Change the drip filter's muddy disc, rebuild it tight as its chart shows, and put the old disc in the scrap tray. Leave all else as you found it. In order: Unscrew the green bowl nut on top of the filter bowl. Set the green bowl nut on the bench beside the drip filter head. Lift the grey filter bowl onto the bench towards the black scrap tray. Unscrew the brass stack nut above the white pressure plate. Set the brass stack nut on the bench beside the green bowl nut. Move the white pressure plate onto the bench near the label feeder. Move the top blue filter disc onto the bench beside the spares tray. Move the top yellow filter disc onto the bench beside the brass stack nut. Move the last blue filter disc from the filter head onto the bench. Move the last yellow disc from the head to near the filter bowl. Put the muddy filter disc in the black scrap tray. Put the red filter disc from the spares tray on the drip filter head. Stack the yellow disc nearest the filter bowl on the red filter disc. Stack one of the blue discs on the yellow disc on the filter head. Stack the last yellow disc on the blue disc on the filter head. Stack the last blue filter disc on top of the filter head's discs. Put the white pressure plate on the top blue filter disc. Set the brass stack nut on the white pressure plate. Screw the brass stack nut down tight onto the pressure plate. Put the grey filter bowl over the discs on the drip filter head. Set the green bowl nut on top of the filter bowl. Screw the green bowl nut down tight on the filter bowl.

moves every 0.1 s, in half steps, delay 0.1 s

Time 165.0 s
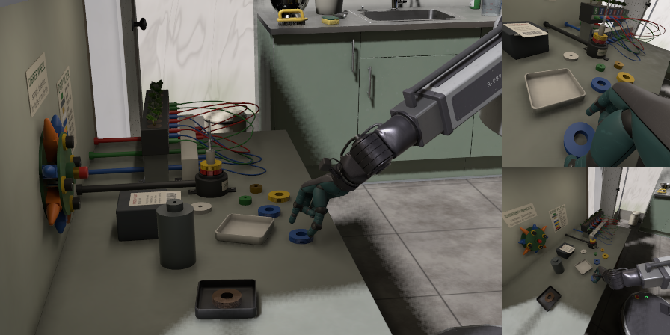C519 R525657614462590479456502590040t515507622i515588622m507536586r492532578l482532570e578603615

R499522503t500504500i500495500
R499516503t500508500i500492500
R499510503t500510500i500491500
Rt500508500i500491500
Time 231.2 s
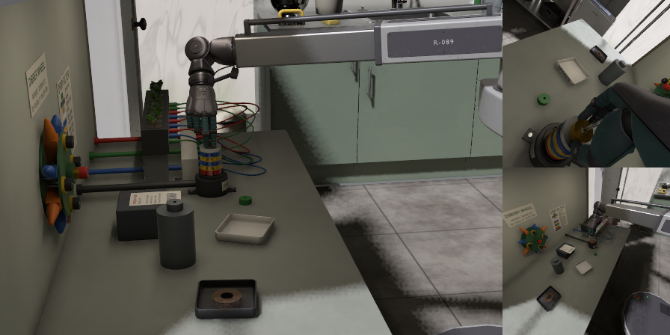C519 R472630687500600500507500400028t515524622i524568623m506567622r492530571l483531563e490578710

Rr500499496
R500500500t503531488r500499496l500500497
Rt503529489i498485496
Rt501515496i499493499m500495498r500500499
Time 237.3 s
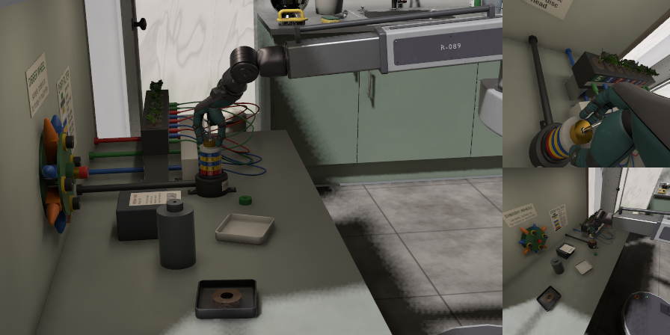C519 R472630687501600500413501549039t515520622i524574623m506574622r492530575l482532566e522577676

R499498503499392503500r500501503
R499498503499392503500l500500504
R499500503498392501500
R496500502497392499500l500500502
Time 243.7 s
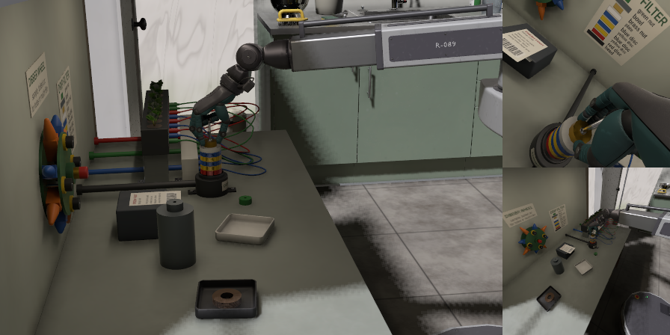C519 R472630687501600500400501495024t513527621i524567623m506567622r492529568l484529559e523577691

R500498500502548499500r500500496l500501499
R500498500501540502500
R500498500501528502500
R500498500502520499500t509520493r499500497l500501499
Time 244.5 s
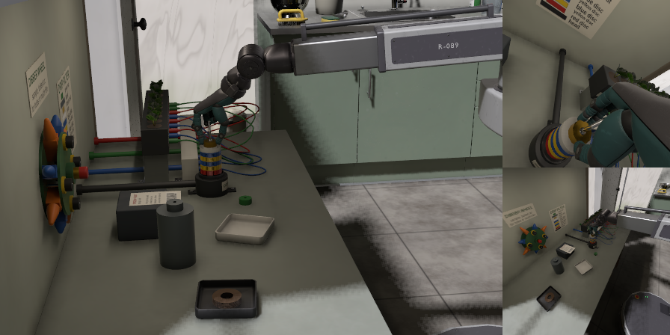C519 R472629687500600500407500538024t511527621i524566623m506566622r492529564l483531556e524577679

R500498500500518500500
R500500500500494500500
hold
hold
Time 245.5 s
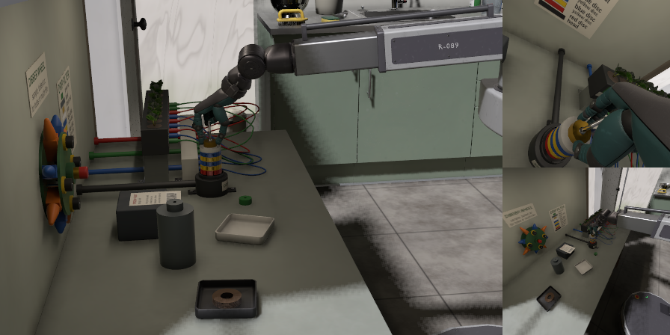C519 R472629687500600500407500537025t513526622i524567624m506566623r492529564l483531556e524577679

R499498498499500498500t501500500i500501500m500501500r500500499
Rt501499500i500501500r500500499
R498500501t501496500i500504500m500504500r500500501l500500501
Rt502492500i500508500m500509500r500501505l500499505
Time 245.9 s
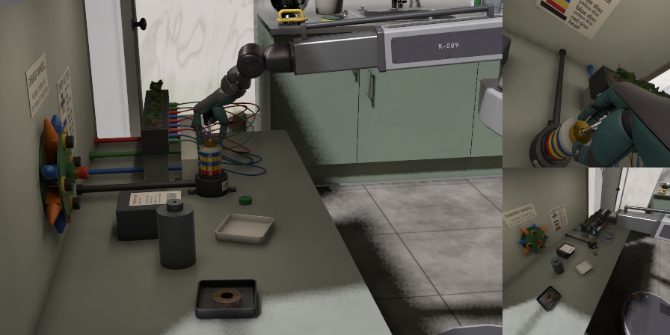C519 R472629687500600500407500537029t513524622i524569624m506569623r492528564l483531556e523577679

R500494500t501498500i500503500m500503500l500500504
R500478500t501498500i500503499m500503500r500501506l500500508
R498458501t501496500i500504499m500504500r500502505l500500505
R498436501t501496500r500502505l500500506
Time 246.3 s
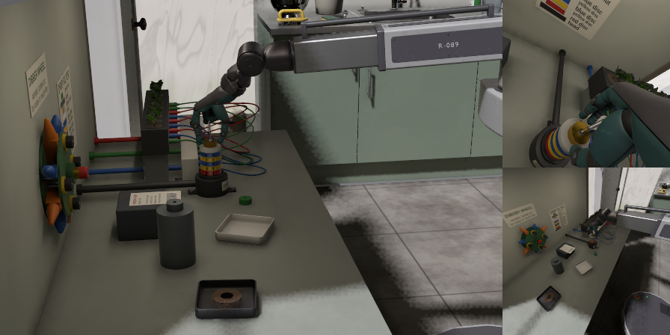C519 R472627687500600500407500537039t514520622i524574623m506574623r492529570l482531561e523575679

R500428500i500504500r500501503l500500505
R499432498r500501503
R496444487500498500500l500501502
R493462463r500500502l500501502
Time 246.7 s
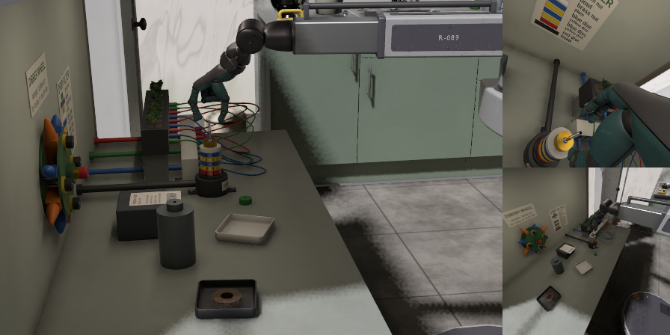C519 R472611686500600500407500537048t515516622i524579623m506579623r492531576l482531568e523561678

R491478436500496500500l500501502
R488492408500494500500l500501502
R483500388500492500500l500501502
R482508377500490500500
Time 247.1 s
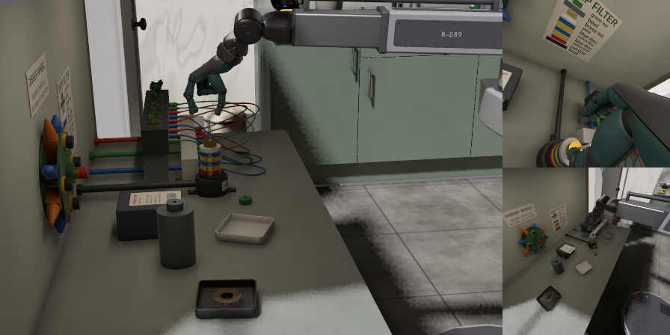C519 R470607673500600500406500534048t515516622i524579623m506579623r492531578l482532569e522558668

R483514375500490500500
R483516375500490500500
R482516373498488501500
R482516373498488501500
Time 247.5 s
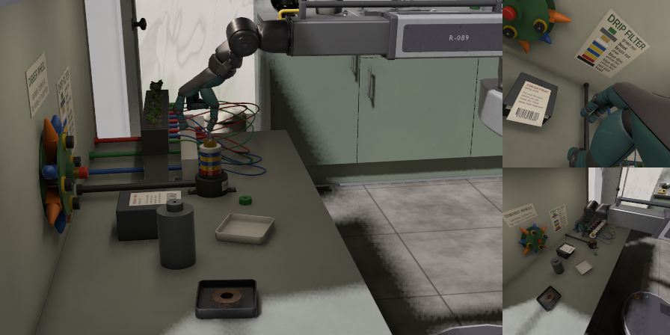C519 R466610643500600501403500526048t515516622i524579623m506579623r492531578l482532570e518561641

R482514373498490501500
R483514375498490501500
R484516376498490501500
R483522379499490498500
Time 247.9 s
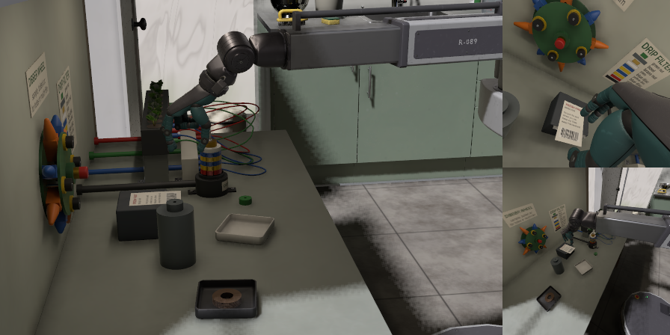C519 R463613618500600501402500519048t515516622i524579623m506579623r492531578l482532570e515563624

R485526392499490498500
R488530412498494501500
R491532437498496501500
R494532465
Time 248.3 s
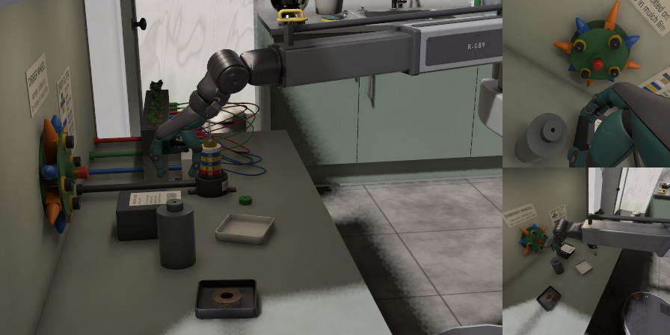C519 R460618594500600501401500513048t515516622i524579623m506579623r492531578l482532570e510568605

R497526484498498501500
R498512496
hold
R499500503
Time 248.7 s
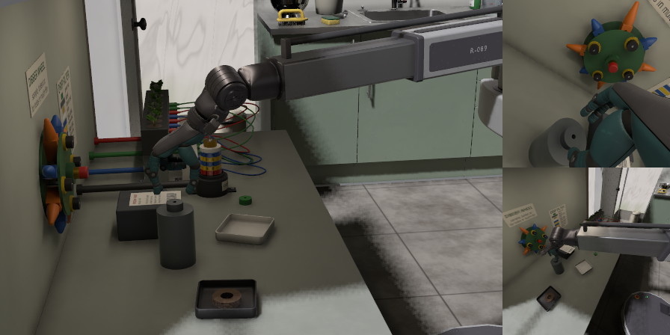C519 R459624589500600500401500512048t515516622i524579623m506579623r492531578l482532570e510573601

hold
hold
hold
R500498504
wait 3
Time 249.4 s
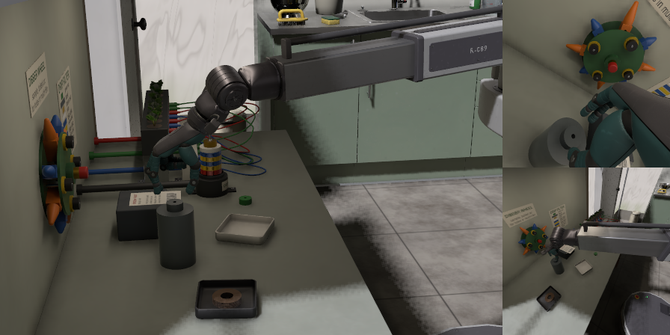C519 R459624589500600500401500512048t515516622i524579623m506579623r492531578l482532570e510573601

R499510503
R499522503
R499528503
R501530502t500501500i500498500m500498500
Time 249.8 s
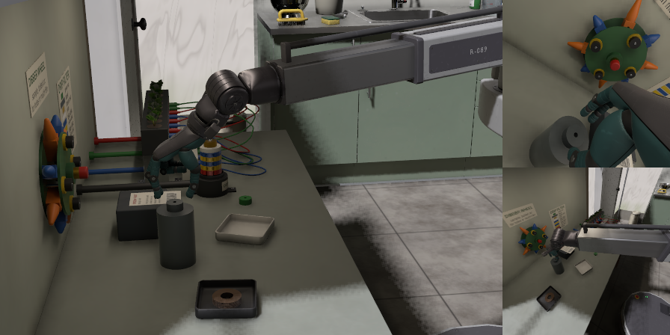C519 R459627589500600500401500512048t515516622i524579623m506579623r492531578l482532570e510575601

R501524502t500505500i500495500m500495500
R498516501t500508500i500491500m500491500
R499508503t500510500i500489500m500489500
R499502503t500509500i500489500m500489500
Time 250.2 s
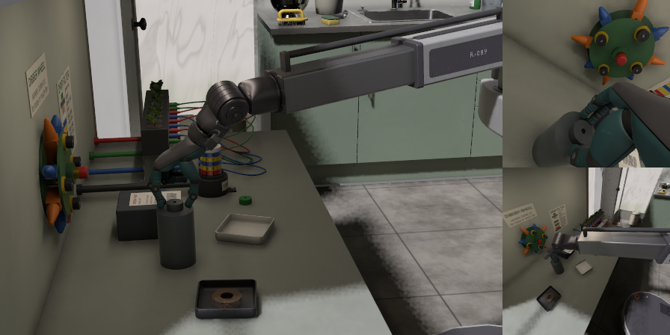C519 R459631589500600500401500512033t515523622i524571623m506570623r492531578l482532570e510579601

Rt500509500i500495500m500495500
Rt500499500i500499500m500499500
Rt501509497i499496499m500495498r500500498l501500499
Rt502519493i498490497m499489495r500499496l501499496
R499498503t503526490i498486497m499486494l502499496
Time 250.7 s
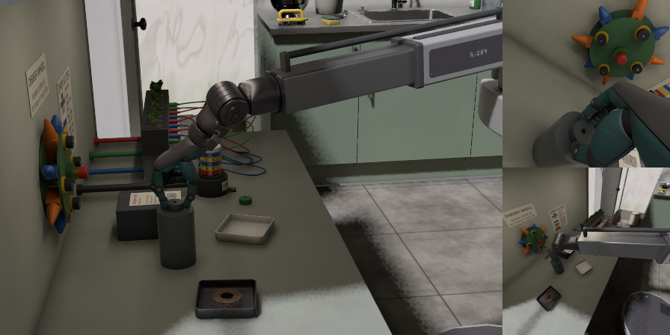C519 R459631589500600500401500512026t515525622i524567623m506567623r492531577l482532570e510579601

R499484503r500499496l502499496
R500466504t502526490i498486496m500485494r500499496l502500496
R502450513500498500500i498486496r500499496l501499496
R503440528r500499496l501499496
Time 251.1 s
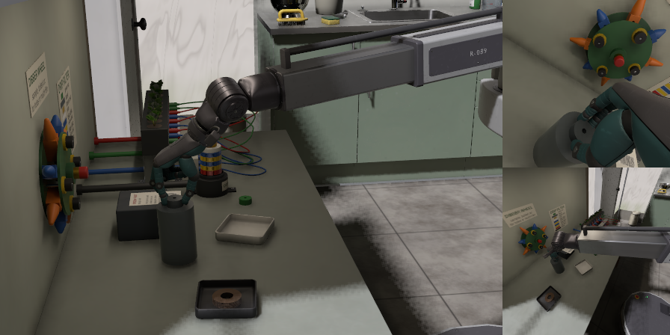C519 R459627589500600500401500511024t516526622i524565623m506566623r492530573l484531564e510574602

R507434555500498500500r500499496l500499496
R510430580500496500500r500499496
R512432601499494498500r500499496l500500498
R512432610499492498500r500499496l501501498
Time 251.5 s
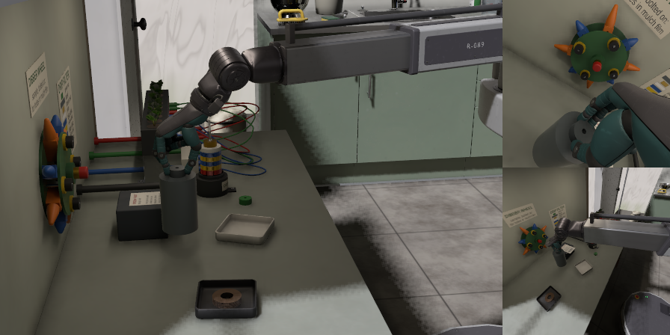C519 R461613603500600500400500509024t516526622i524565623m506566623r492529568l483530559e513561617

R514434614500492500500
R514438614500492500500
R514436615500492500500r500500497l500500499
R514436614502494499500
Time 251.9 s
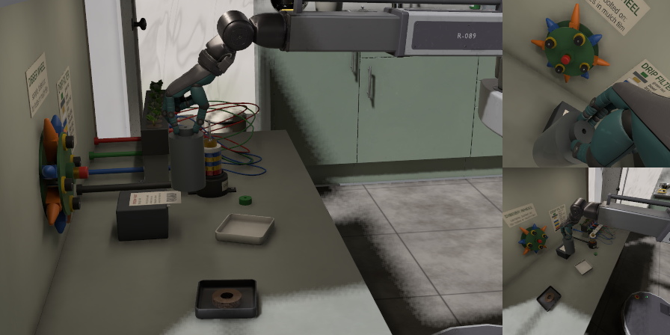C519 R464600624500600500400500503024t516526622i524565623m506566623r492528566l484531557e516552634

R513438616502494499500
R512438615500492500500
R513436616500492500500
R514438614500492500500
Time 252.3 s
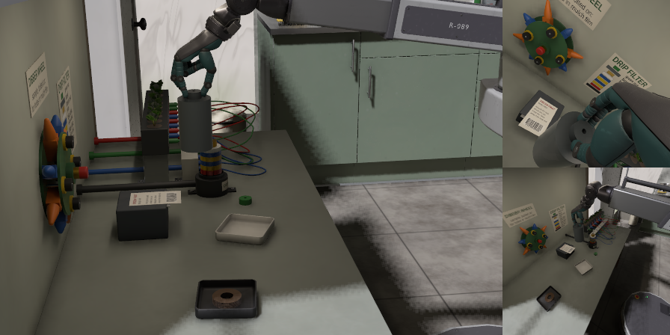C519 R467586649500600500400500498024t516526622i524565623m506566623r492528564l483531556e519541657

R514442614500494500500
R513452612502494499500
R512474601502494499500
R510498584
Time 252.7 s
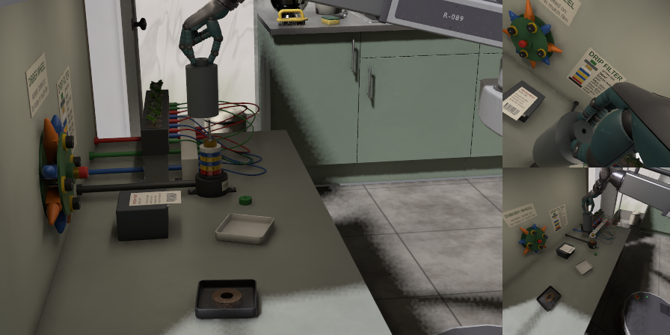C519 R470574674500600500400500492024t516526622i524565623m506566623r492528564l483531556e521530679

R505530555500498500500
R502558530
R499578512
R499588503
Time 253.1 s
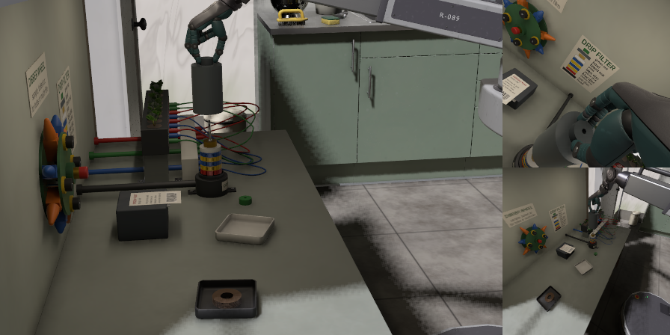C519 R471580687500600500400500490024t516526622i524565623m506566623r492528564l483531556e523535690

R500590500
R500586500
R500574500
R500560500
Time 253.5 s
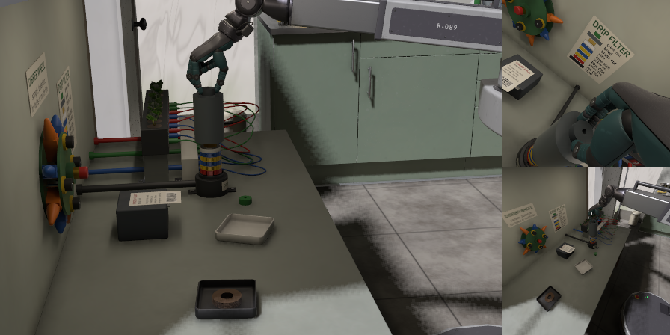C519 R471601687500600500400500490024t516526622i524565623m506566623r492528564l483531556e523555691

R500542500
R500528500
R500514500
hold
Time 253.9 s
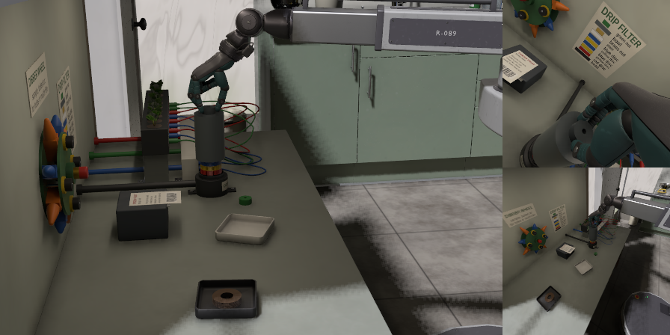C519 R472609687500600500400500490024t516526622i524565623m506566623r492528564l483531556e524560691

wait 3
R499500498
hold
R499500498t501526490r499501498
hold
